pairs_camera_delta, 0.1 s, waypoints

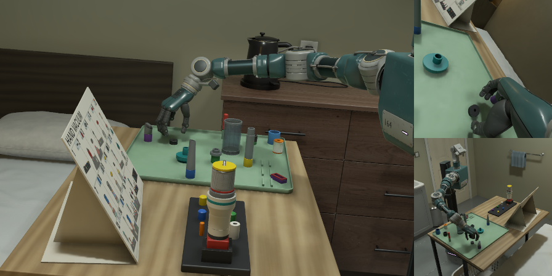R -107 -24 1901, -7 95 31, -84 11 -54, 53, tips 15 13 124, 23 80 125, 6 81 125, -10 40 66, -22 39 60. Base. Camera 615, 7 -95 -31

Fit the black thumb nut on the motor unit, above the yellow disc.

position x=-2 y=+17 z=+6 rotation rx=+0.0 ry=+0.0 rz=-0.1 grip=-9 thumb thumb_x=+0 thumb_y=+5 thumb_z=+0 index index_x=+0 index_y=-4 index_z=+0 middle middle_x=+0 middle_y=-4 middle_z=+0 ring ring_x=+0 ring_y=+0 ring_z=+0 little little_x=+1 little_y=+1 little_z=-1 | base forward=-1 left=+0 turn_left=-0.1
